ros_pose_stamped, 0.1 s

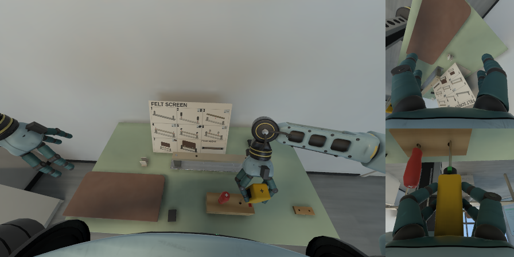R 232 -185 219, -61 0 -79, -2 -100 1, 35, tips 18 -26 130, 19 26 130, -19 27 130, -19 -25 131. L 299 431 312, 11 -15 -98, 82 58 0, 112, tips 19 66 131, 19 -66 131, -19 -66 131, -19 66 131. Base. Camera 124 8 681, 63 3 -78, 5 -100 0
right_pose: {position: {x: 0.2317, y: -0.1848, z: 0.2192}, orientation: {x: 0.946, y: -0.009, z: -0.323, w: 0.001}}
right_gripper: {position: 0.0350}
right_thumb: {thumb_x: 0.0178, thumb_y: -0.0256, thumb_z: 0.1303}
right_index: {index_x: 0.0186, index_y: 0.0256, index_z: 0.1301}
right_middle: {middle_x: -0.0186, middle_y: 0.0265, middle_z: 0.1303}
right_ring: {ring_x: -0.0186, ring_y: -0.0248, ring_z: 0.1309}
left_pose: {position: {x: 0.2989, y: 0.4313, z: 0.3122}, orientation: {x: 0.457, y: 0.885, z: -0.040, w: 0.082}}
left_gripper: {position: 0.1117}
left_thumb: {thumb_x: 0.0186, thumb_y: 0.0661, thumb_z: 0.1310}
left_index: {index_x: 0.0186, index_y: -0.0661, index_z: 0.1311}
left_middle: {middle_x: -0.0186, middle_y: -0.0661, middle_z: 0.1310}
left_ring: {ring_x: -0.0186, ring_y: 0.0661, ring_z: 0.1310}
base: {forward: 0.0000, left: 0.0000, turn_left: 0.000}

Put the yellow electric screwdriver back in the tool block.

right_pose: {position: {x: 0.2322, y: -0.1859, z: 0.2012}, orientation: {x: 0.947, y: -0.009, z: -0.322, w: -0.001}}
right_gripper: {position: 0.0203}
right_thumb: {thumb_x: 0.0183, thumb_y: -0.0018, thumb_z: 0.1217}
right_index: {index_x: 0.0186, index_y: -0.0103, index_z: 0.1138}
right_middle: {middle_x: -0.0186, middle_y: -0.0093, middle_z: 0.1146}
right_ring: {ring_x: -0.0186, ring_y: 0.0103, ring_z: 0.1147}
left_pose: {position: {x: 0.2998, y: 0.4303, z: 0.3122}, orientation: {x: 0.457, y: 0.885, z: -0.040, w: 0.080}}
base: {forward: -0.0002, left: -0.0001, turn_left: 0.000}
